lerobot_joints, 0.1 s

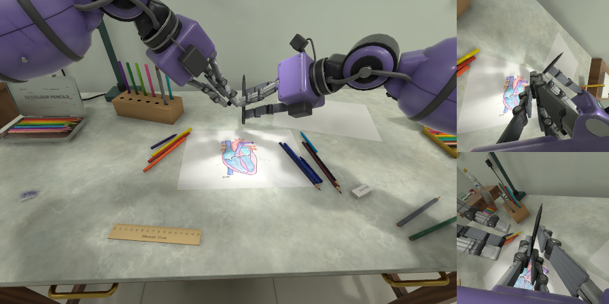R joints 100 84 -49 113 -89 37 40, 711 -64 109, 50 68 -53, 43 -73 -53, 7. L joints 122 71 -58 107 -85 66 96, 678 -4 140, 31 -53 -79, 38 -69 62, 5. Torso joints 175. Camera 261 -2 349, 75 -2 -67, -3 -100 0
{"right_j1.pos": 99.6, "right_j2.pos": 83.8, "right_j3.pos": -49.4, "right_j4.pos": 113.3, "right_j5.pos": -89.2, "right_j6.pos": 37.1, "right_j7.pos": 40.0, "right_grip.pos": 6, "left_j1.pos": 122.1, "left_j2.pos": 70.9, "left_j3.pos": -58.4, "left_j4.pos": 107.3, "left_j5.pos": -85.4, "left_j6.pos": 65.7, "left_j7.pos": 96.0, "left_grip.pos": 4, "t1.pos": 175.3}

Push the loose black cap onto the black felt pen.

{"right_j1.pos": 101.8, "right_j2.pos": 78.6, "right_j3.pos": -51.0, "right_j4.pos": 116.7, "right_j5.pos": -101.2, "right_j6.pos": 39.2, "right_j7.pos": 52.5, "right_grip.pos": 0, "left_j1.pos": 117.4, "left_j2.pos": 74.6, "left_j3.pos": -55.1, "left_j4.pos": 104.3, "left_j5.pos": -84.8, "left_j6.pos": 58.1, "left_j7.pos": 93.7, "left_grip.pos": 3, "t1.pos": 175.3}
